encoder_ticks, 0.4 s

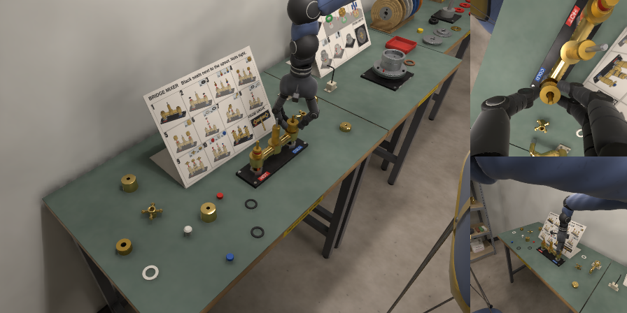R joints 84 64 -107 117 -71 -13 131, 590 -405 111, 0 0 -100, 98 18 0, 28, tips 0 -25 176, 15 24 178, -15 25 178. Torso joints 899. Camera 313 507 844, 34 -64 -69, -88 -47 0
3006,2776,828,3383,1243,1902,3540,28,0,-25,176,15,24,178,-15,25,178,899

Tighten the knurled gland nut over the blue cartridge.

3004,2777,830,3382,1243,1903,3637,13,0,-19,174,15,19,177,-15,18,176,900
